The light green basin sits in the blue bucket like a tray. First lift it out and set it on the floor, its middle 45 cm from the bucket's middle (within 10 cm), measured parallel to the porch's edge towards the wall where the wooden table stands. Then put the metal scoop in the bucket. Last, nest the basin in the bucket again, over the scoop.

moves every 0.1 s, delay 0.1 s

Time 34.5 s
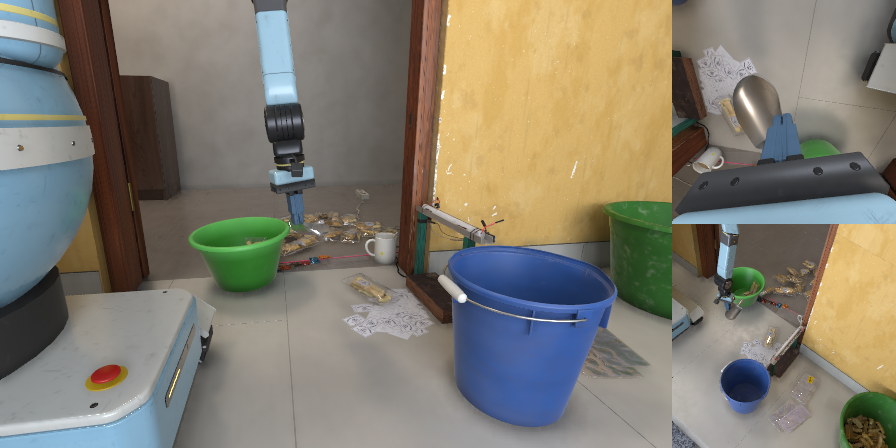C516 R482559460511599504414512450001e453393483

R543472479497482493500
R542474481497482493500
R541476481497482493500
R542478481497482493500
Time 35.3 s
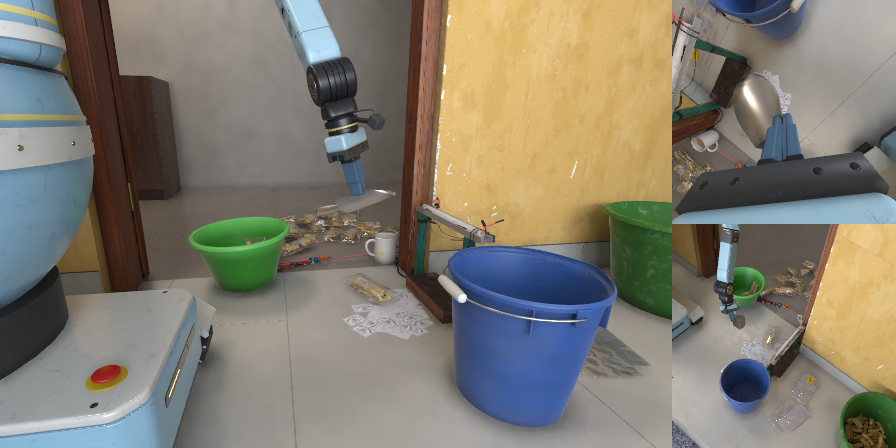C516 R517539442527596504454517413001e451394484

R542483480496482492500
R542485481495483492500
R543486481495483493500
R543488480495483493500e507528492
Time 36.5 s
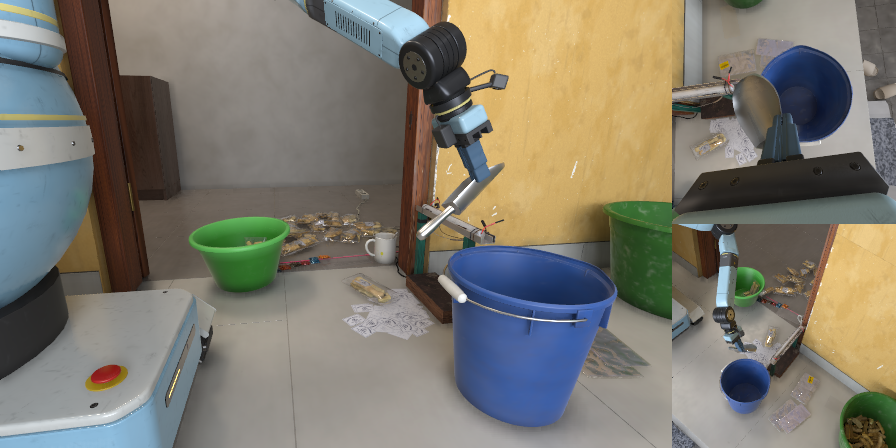C516 R572529415550586510531493405001e469422466

R541498481493485492500e532503473
R536498482494487493500e528503474
R527498487496490495500e524499479
R518498491497494496500e515499485
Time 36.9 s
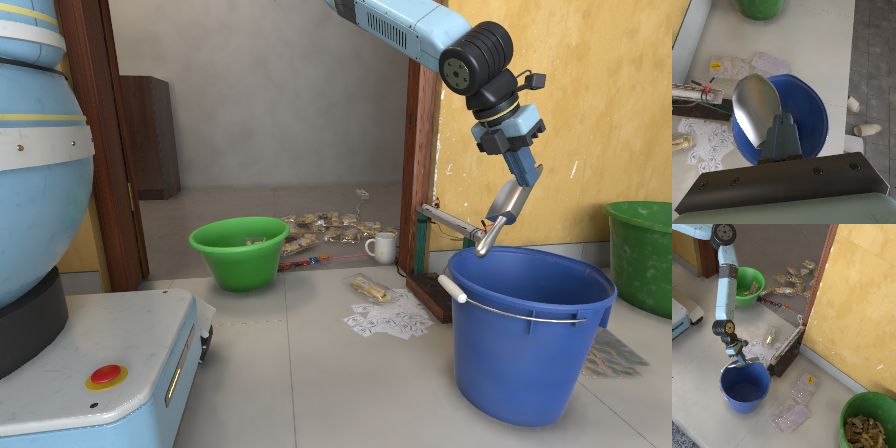C516 R588529406556582513549480415001e481423455

R509498496499497498500e506501493
Re502502498
hold
hold
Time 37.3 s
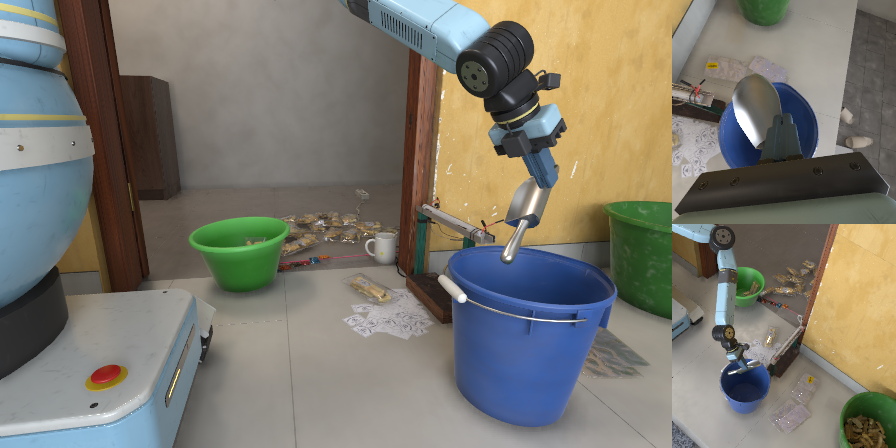C516 R592529405557581514552477418001e482423454

R500506500
R499516500e506503493
R499529501500501500500e510504487
R499536502e513507483
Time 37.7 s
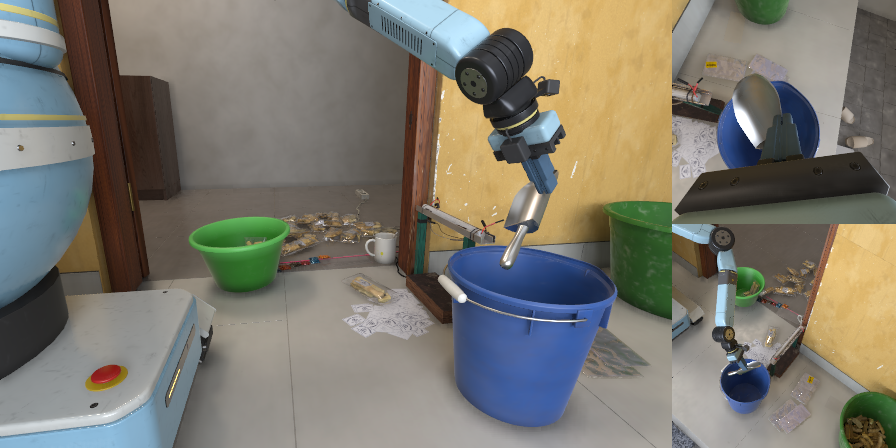C516 R592534405557581514552477417001e484424451

R499543502e512514479
R499545502e513517476
R499545501e513517473
R499542500500501501500e514516471
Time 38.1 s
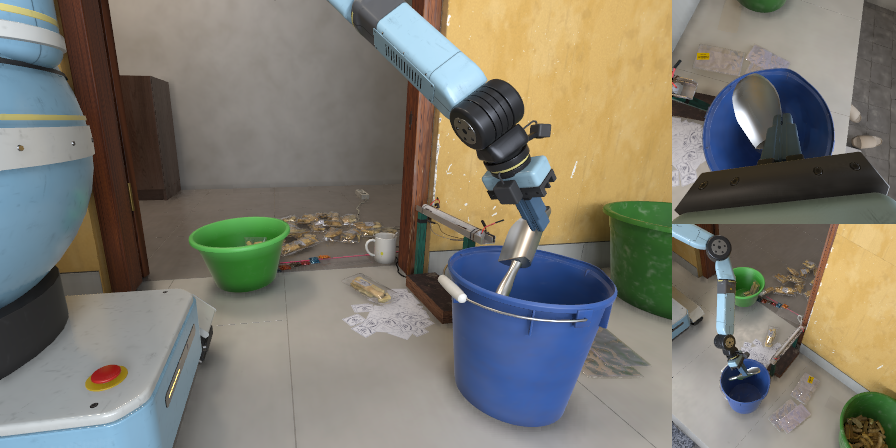C516 R592553406557581513551477417001e490431440

R499541500e509522472
R499540500500500500500e507525471
R499541500e506527468
R500539500e506527465
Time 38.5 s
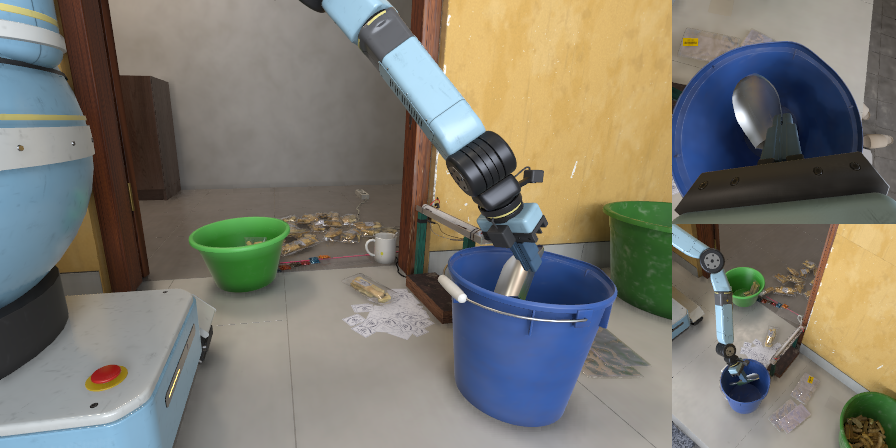C516 R592572406557581512551477417001e493441427

R499535500e504526465
R499529500e500525469
R499523500e500521473
R498519500e504513470
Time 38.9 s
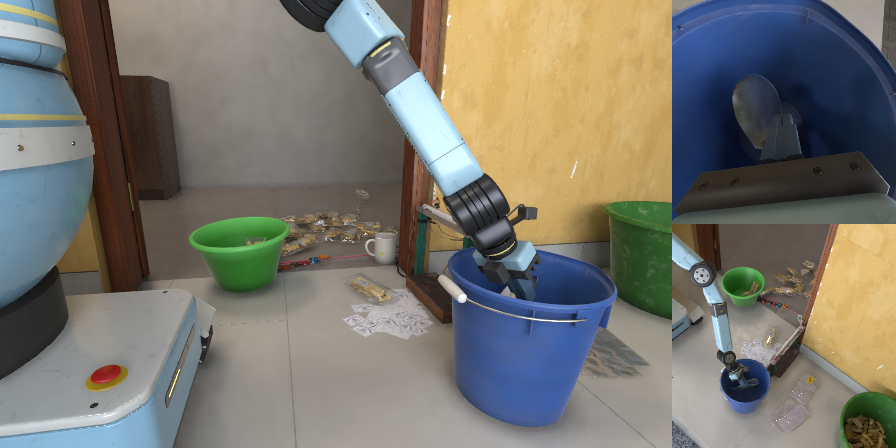C516 R592587406557581512551477417001e493451413

R498515500e510507465
R500511499501500500529e511504463
R502504500e507502475
R501499500e503500490
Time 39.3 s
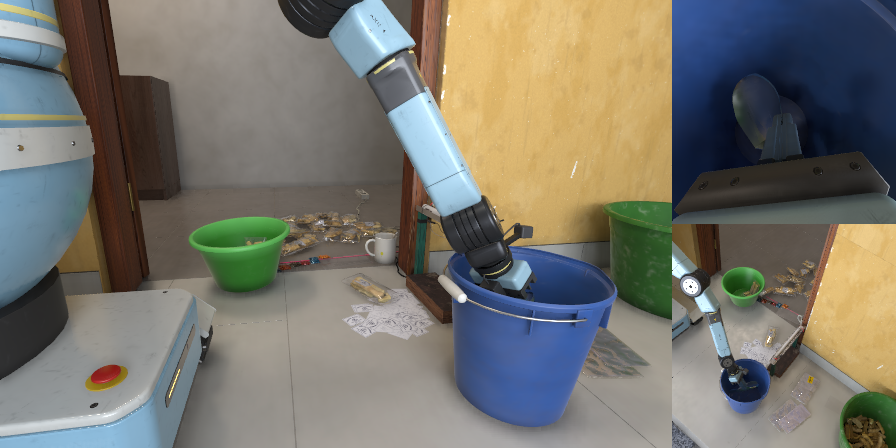C516 R592594405557581512550477417007e496454400

Re501499499
hold
hold
hold
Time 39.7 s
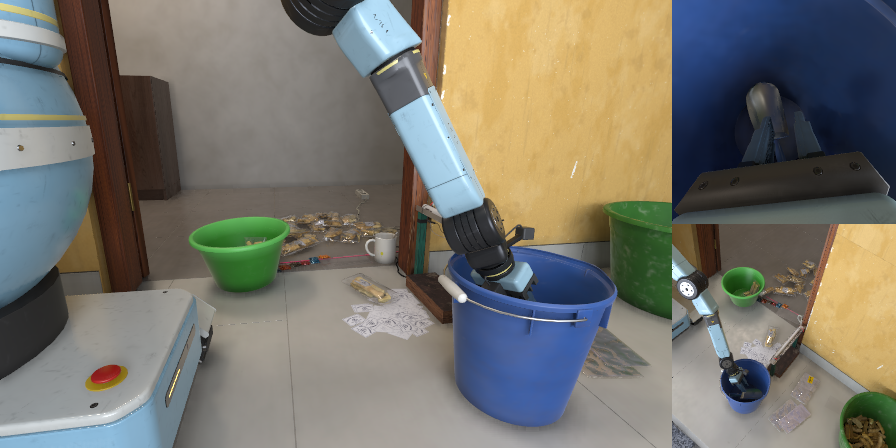C516 R592594406557581513551478417030e496454400

hold
R498489500
R495478499
R493464500
R490455498e515447535
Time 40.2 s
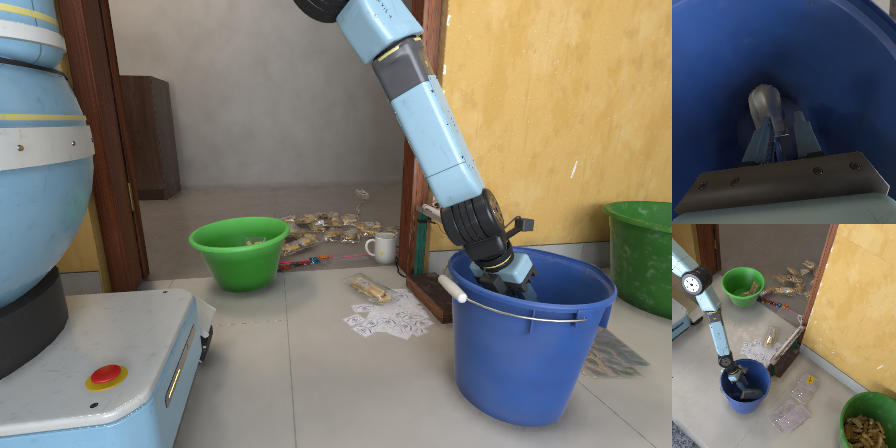C516 R590586405557581513551478417030e500443409

R489447498e513441535
R485446499500500501530e505445539
R478450505501501502500e499449539
R470457512502502503500e497452534
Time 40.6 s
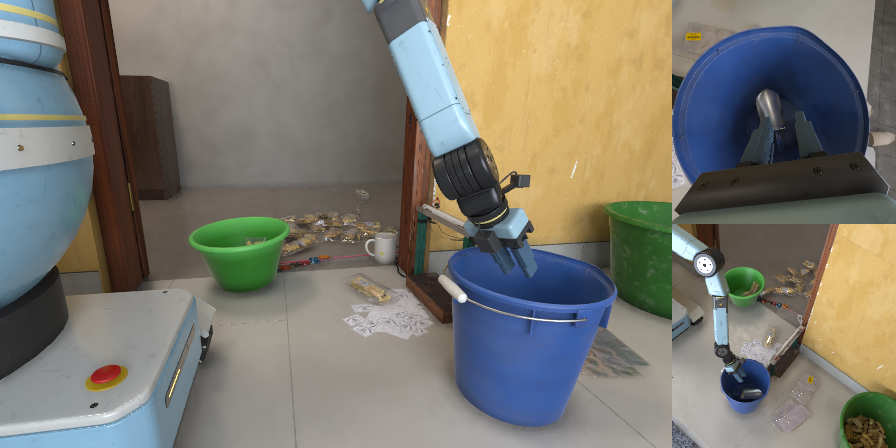C516 R583564406556581514550479416042e503419425

R461471520504503504500e495461528
R454486527505503505500e492472524
R451497531506504506500
R451501532506504507500
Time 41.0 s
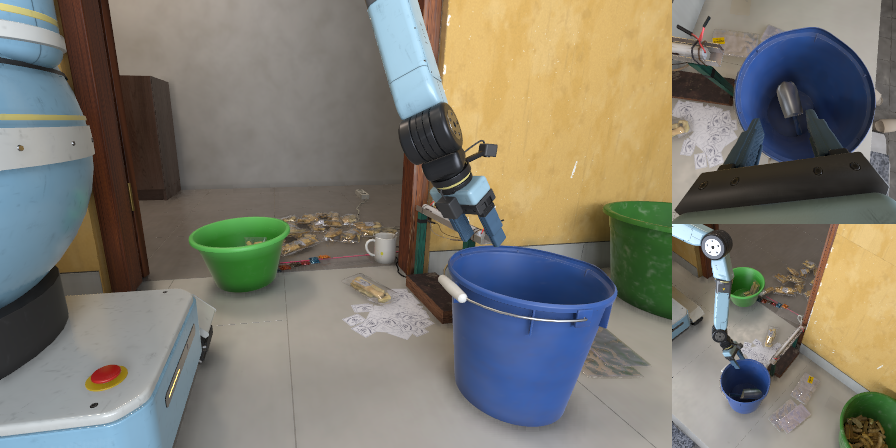C516 R565557417552584517547488413060e500406437

R451502532506504507500
R451502532506504507500
R452501532506504506500e492490514
R451501532507504506500e492491512
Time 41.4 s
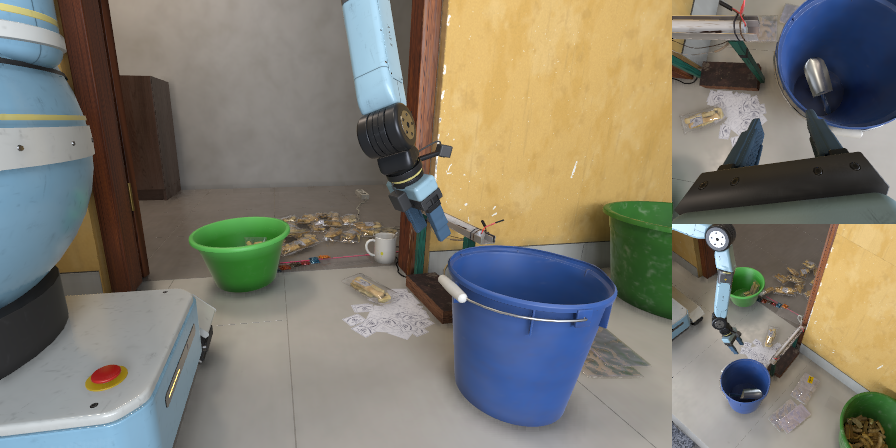C516 R545558431546586521542500409060e496402445

R451502531507504507500e491493512
R451502532506504507500e490495513
R452501532506504506500e490495512
R452501532507504506500
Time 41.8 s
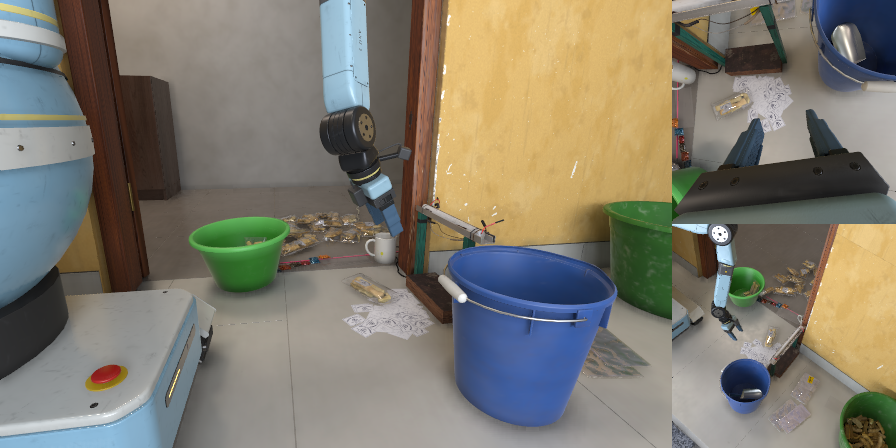C516 R524559445539588527536513407060e491399451

R452501531507504507500
R452501531506504506500
R451501531506504506500e488501512
R451502531506504506500e490503509
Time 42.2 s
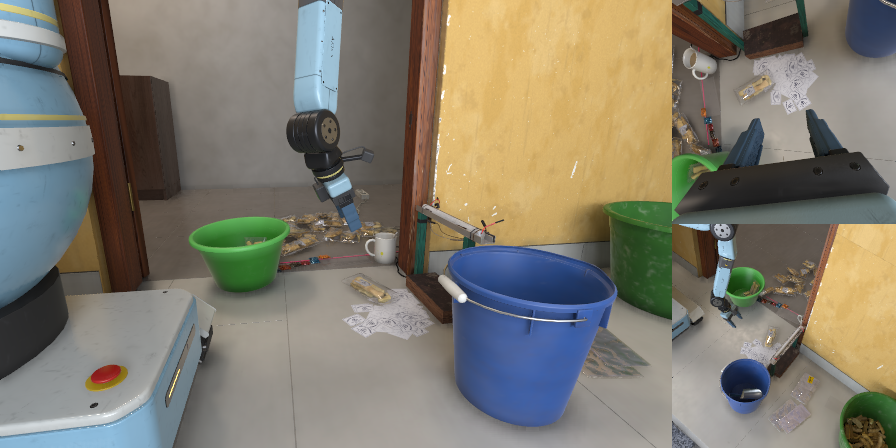C516 R504560460534588534528525407060e486399457

R451502530506504507500
R450502530507504507500
R450502529507504506500
R449502529506504506500e488509510
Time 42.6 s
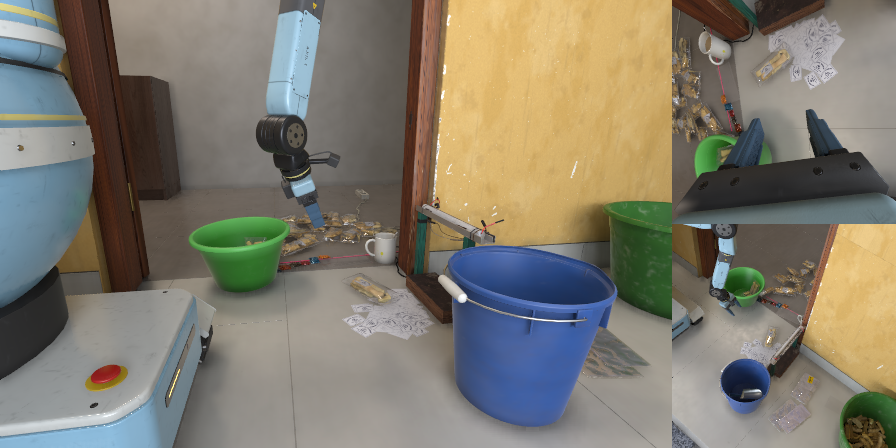C516 R483562473528587540520536409060e481401461

R450502529506504507500
R450503527506504507500
R448504526506504507500e487515508
R448505524506504507500e488517506
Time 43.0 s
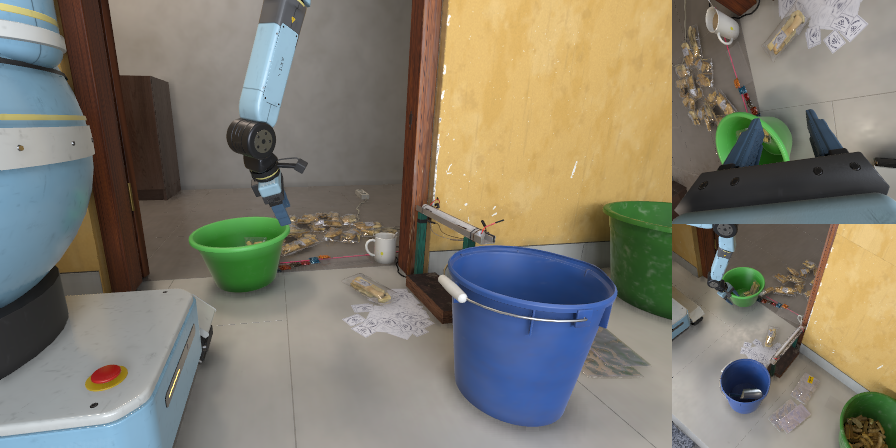C516 R462564485522586546510545411060e476406465

R448505522506504507500e488520505
R446506519506504507500e487522505
R446508515506504507500e486525503
R445511511506504507500e486529502
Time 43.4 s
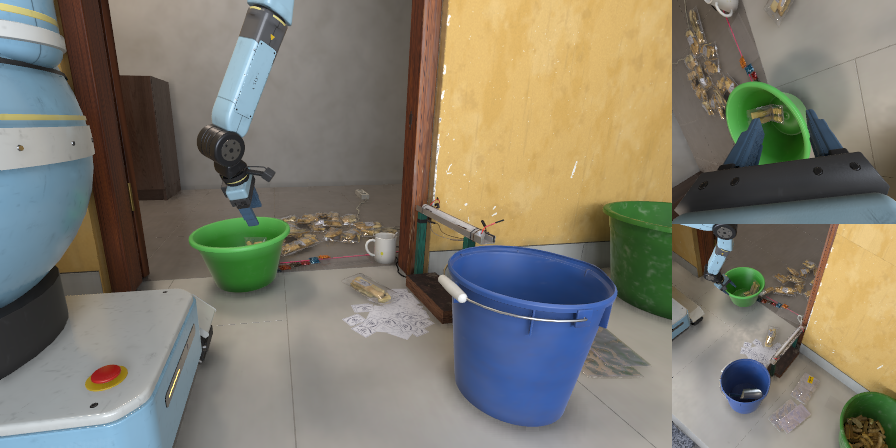C516 R440567495517583553499553415060e470415468

R446515508505504507500e485534500
R450520507505503507500e484538497
R462528505504502506500e485541493
R474534503503502505500
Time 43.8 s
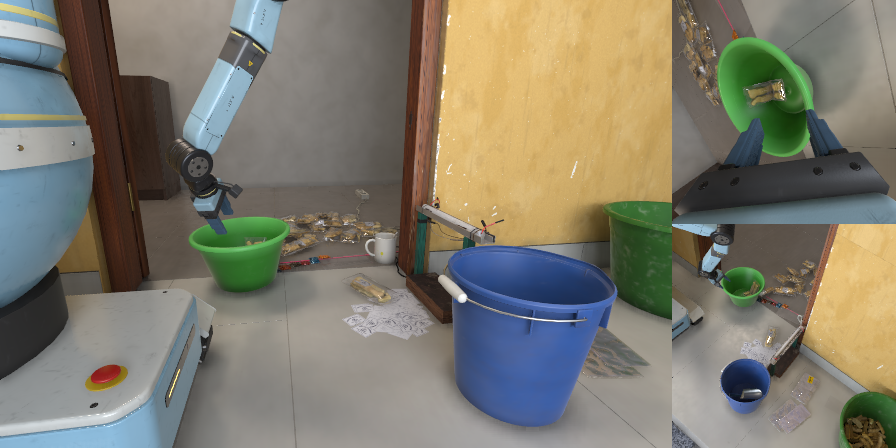C516 R419576498512581558490559420060e463430467

R487530502502502504500
R495521500
R499510500
R500503500
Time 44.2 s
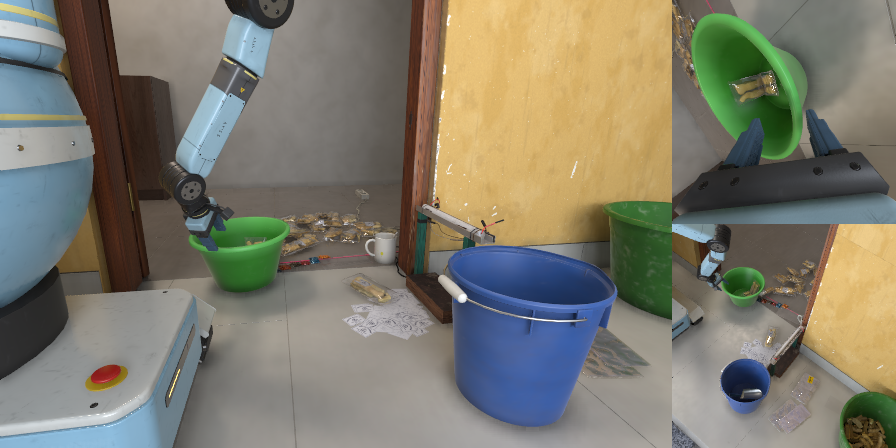C516 R416586499510580559487560421060e459440465

hold
hold
R501505499
R501512500501499500500e499512493
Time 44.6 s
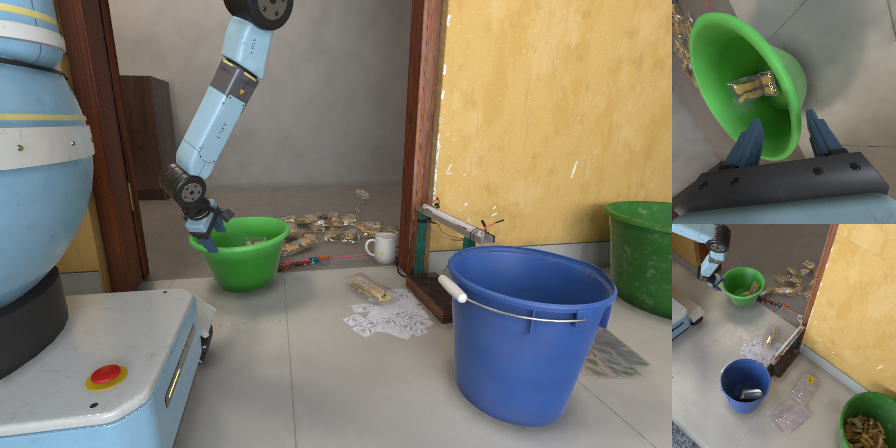C516 R416588499510580559487560421060e459441465

R501518503e496517492
R502521508e492518494
R502521511e489516496
R502518513e490514497
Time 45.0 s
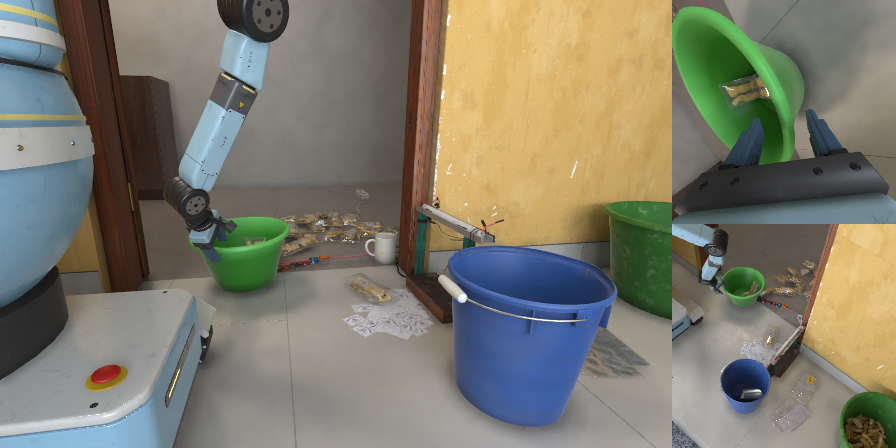C516 R417597502510580560487560421060e456448462

R501513511e491511498
R501509508e493508498
R500505504e496505499
Re499502499
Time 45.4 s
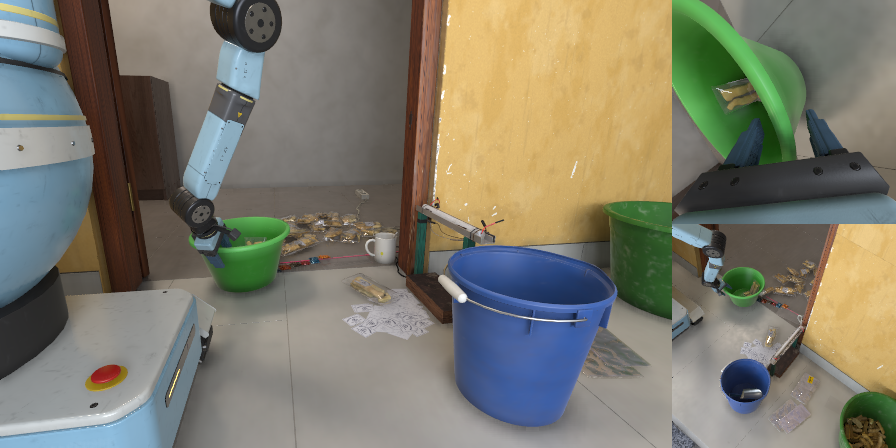C516 R417601505510580560487560421060e453452461

hold
R500498500500500500460
R500498500500500500460
R500499500500500500460
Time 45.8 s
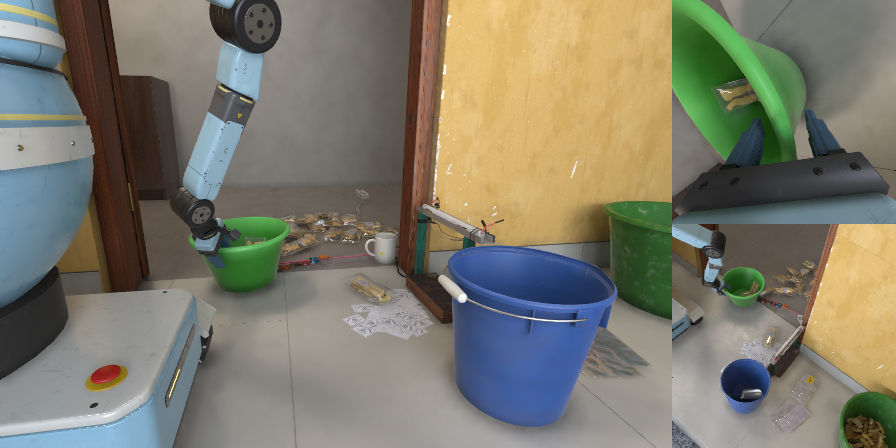C516 R417601505510580560487560421049e453452461

R500499500500500500460
R500499500500500500461
hold
hold
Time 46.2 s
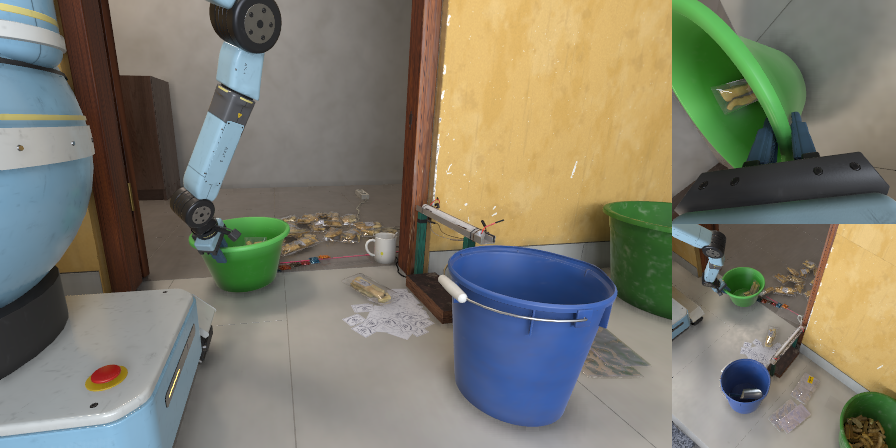C516 R417601506509580560487560421022e453452461

hold
hold
hold
R500489500
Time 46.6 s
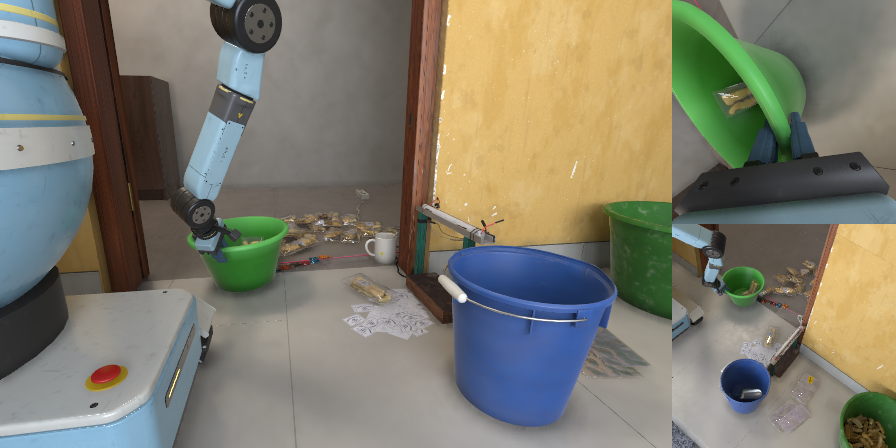C516 R417601506509580560487560421022e454452461

R501478499
R506465495500501499500e517473507
R513458488501503500500
R523459479501505500500
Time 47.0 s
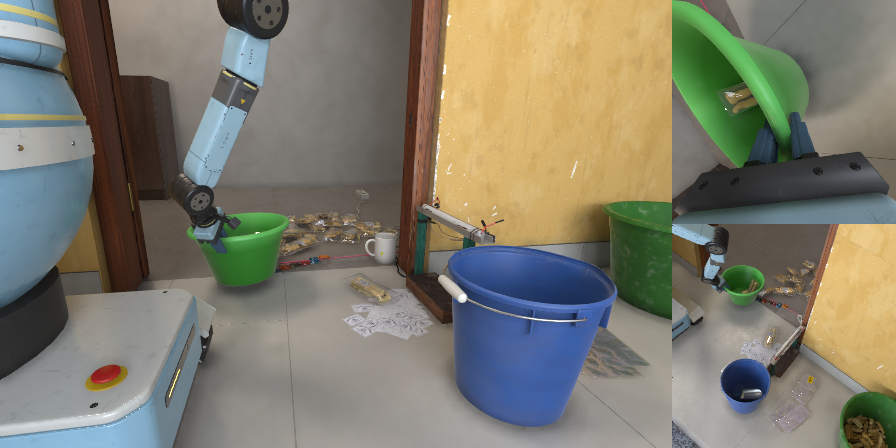C516 R420589503511581558486559421022e460441464

R531464471501506500500
R535468467501507500500e538478482
R537471466501508500500e539481478
R538472465501508500500e536481477
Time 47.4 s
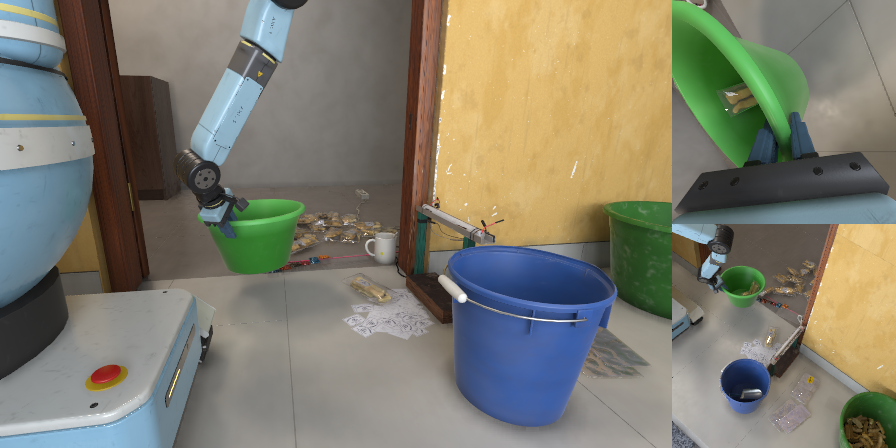C516 R433575488517581557477559423022e475429457

R538471466502508499500e534479477
R538471466501508499500e533479475
R537472466501508500500e532478474
R538471466501508500500e531477473
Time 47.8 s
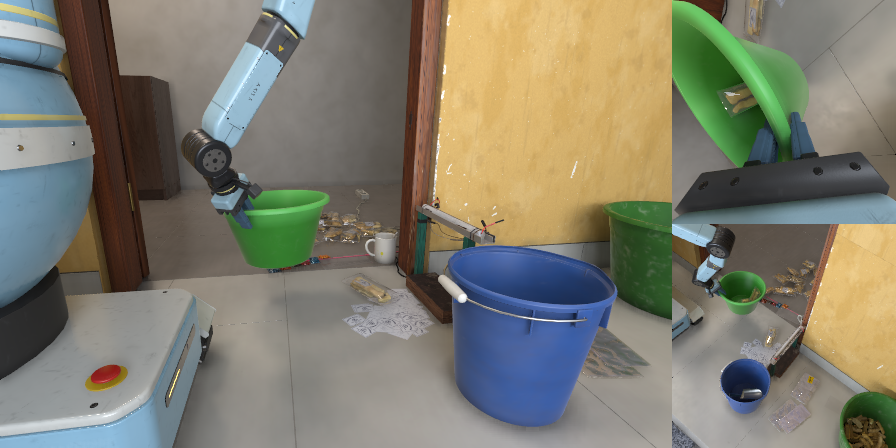C516 R449564473524580555468560426022e489419447

R538471466501508499500e530476471
R539471467501508499500e528475470
R539472467501508499500e527474469
R539472467501508499500e525473468
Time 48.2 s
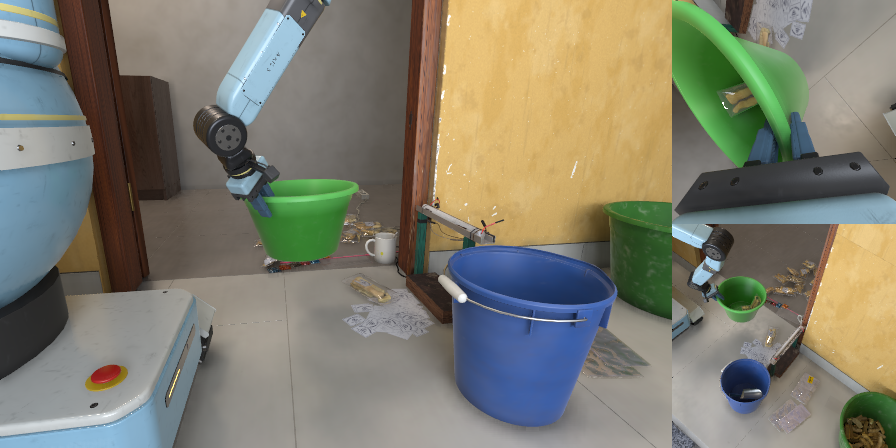C516 R465552458530580551459559431022e501407434

R539472467501508499500e524472466
R540472467501508499500e522471465
R540473467501508499500e520470465
R540473467501508499500e518470464
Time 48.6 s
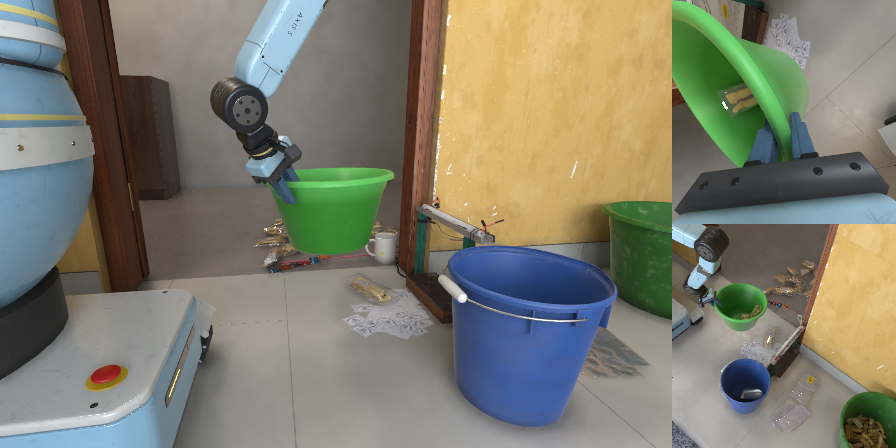C516 R482541443536580547452559436022e510394419

R542473467501509499500
R543474468501509499500
R543476468501508499500
R544478468501508499500e510473462
